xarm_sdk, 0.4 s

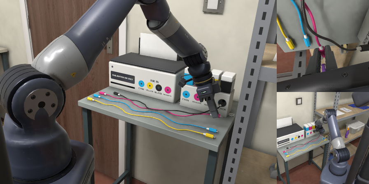R 432 -472 58, -9 -41 -91, 97 -24 1, 12. Camera -397 -266 458, 92 8 -38, 10 -99 3
arm.set_servo_cartesian([431.7, -471.8, 58.1, 179.4, 25.0, 75.8])
arm.set_gripper_position(94)

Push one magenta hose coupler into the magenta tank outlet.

arm.set_servo_cartesian([418.9, -437.0, 113.6, 179.4, 25.2, 99.0])
arm.set_gripper_position(0)
